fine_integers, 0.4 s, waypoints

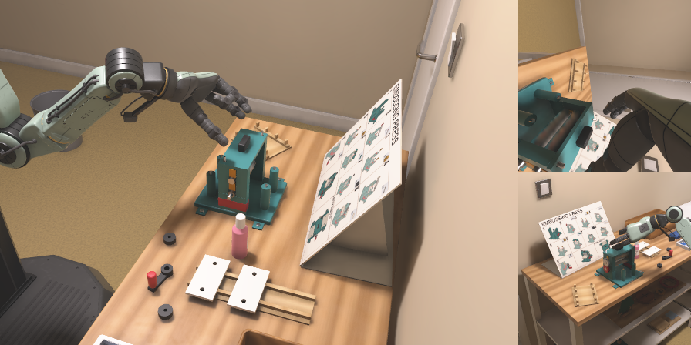R 626 187 205, 81 0 -58, 0 100 0, 110, tips 20 -7 149, 30 120 150, 8 123 150, -13 48 80. Camera 938 -666 774, -22 76 -61, 95 31 5
62616,18718,20512,5,21917,39,10966,1970,-710,14855,3045,12017,14975,837,12315,14962,-1329,4818,7957

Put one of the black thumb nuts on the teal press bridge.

60366,12072,19688,2538,24861,21,7770,1976,1132,14885,3045,10378,15019,834,10639,14986,-1332,4873,7933
